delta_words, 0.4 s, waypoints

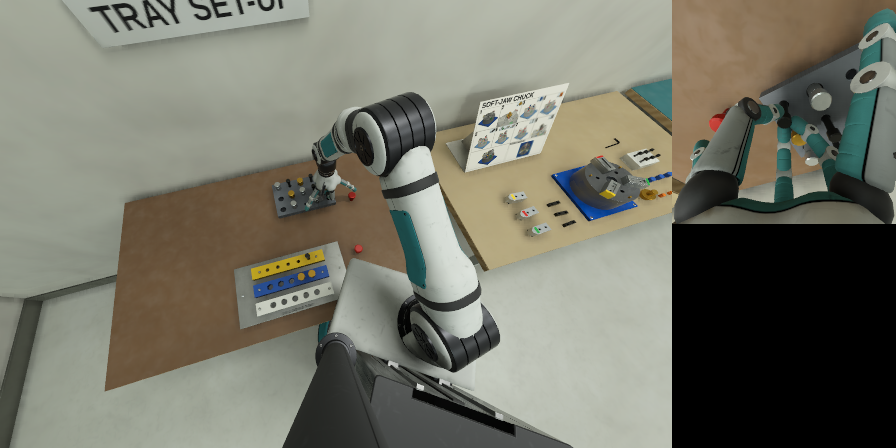R -33 810 504, 0 100 0, -42 0 91, 12, tips 0 -14 145, 107 -35 134, 9 12 146, -8 12 145, -107 -35 134. Base. Head 18 66. Camera 875, 0 91 41, 100 0 0

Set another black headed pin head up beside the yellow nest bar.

R left 20 up 40 near 40 ccw 1 close 12t500517489i491503506m491486490r509487491l509503507 B500500500 E497499
